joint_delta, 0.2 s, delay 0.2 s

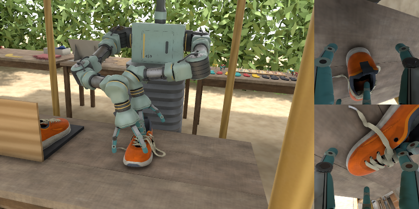R joints 66 16 -73 73 104 -95 -21, 564 -15 63, -1 29 -96, -20 94 28, 142, tips 0 -82 147, 70 41 147, -71 41 147. L joints 80 3 -104 100 119 -117 81, 391 4 70, 1 29 -96, -54 81 24, 142, tips 0 82 146, 71 -41 146, -70 -40 147. Torso joints 396. Base. Camera 1448 172 535, -94 -11 -32, -13 99 5

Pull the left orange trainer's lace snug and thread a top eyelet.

R504504496513504493511500t500500500i502501499m500500500 L501506506502498503494499t500500500i500500500m499498500 B500500500
